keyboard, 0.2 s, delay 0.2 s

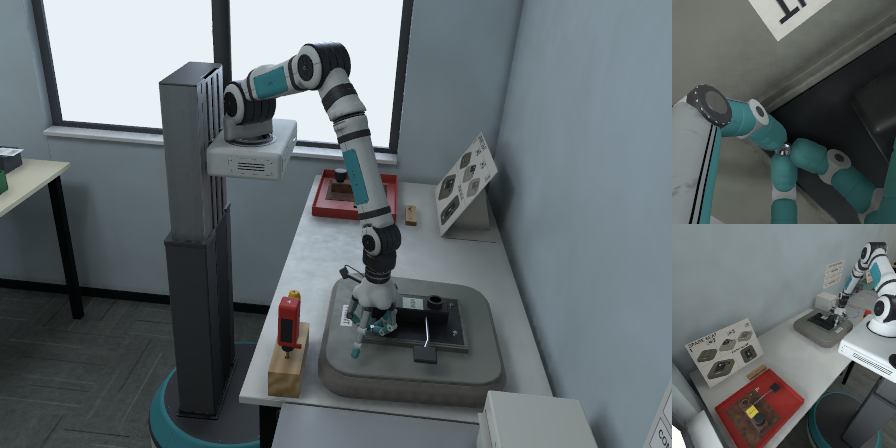R 132 859 1137, 0 100 0, 100 0 -10, 8, tips 0 -12 132, 105 -34 135, 7 10 132, -7 10 132, -107 -34 135. Base. Camera 948, 2 45 89, 100 -5 0

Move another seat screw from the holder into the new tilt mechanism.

> f1 x2
